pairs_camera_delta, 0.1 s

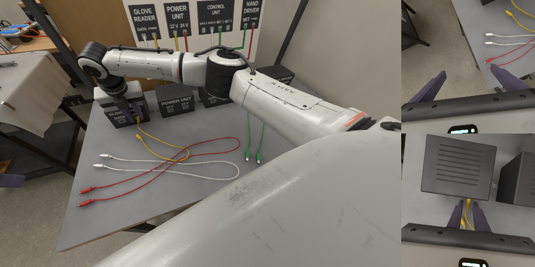R -265 -68 552, -8 40 91, 95 -25 20, 26. L -460 104 279, -1 39 92, 100 -5 4, 128. Base. Head -29 52. Camera 455, 0 -62 -79

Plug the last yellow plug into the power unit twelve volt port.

R: position x=+5 y=+3 z=-28 rotation rx=+0.0 ry=-1.8 rz=-2.4 | L: position x=+0 y=+0 z=+0
